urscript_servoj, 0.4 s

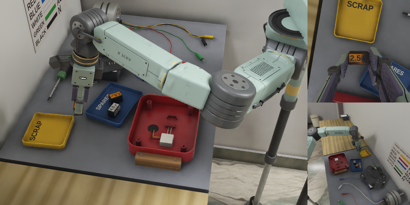R joints -55 105 81 96 82 88 -42, 789 40 113, 21 -1 -98, -3 -100 0, 37. Torso joints 585. Base. Camera 659 885 886, -6 -73 -68, -100 8 0
servoj([-0.9539, 1.8299, 1.4178, 1.6737, 1.4337, 1.5279, -0.7245])
rq_move(177)
set_torso([0.585])
set_base([0.000, 0.000, 0.0000])

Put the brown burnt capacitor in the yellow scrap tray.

servoj([-0.7510, 1.8025, 1.5119, 1.3451, 1.4992, 1.4973, -0.6594])
rq_move(196)
set_base([0.000, 0.000, -0.0004])
